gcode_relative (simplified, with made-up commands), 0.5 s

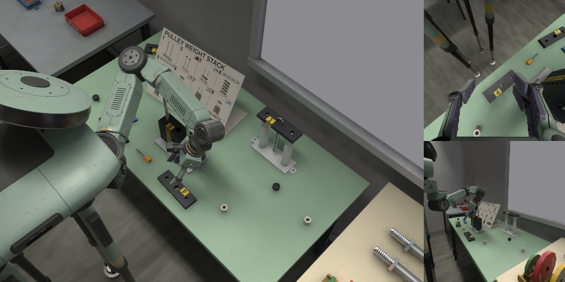R 413 -92 202, -36 33 -87, 65 76 2, 75. Base. Camera 13 -714 1418, 39 42 -82, 73 -69 -1

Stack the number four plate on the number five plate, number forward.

G91 G1 X4.1 Y-23.1 Z-57.8 A8.6 B9.1 C-33.3 S74.6
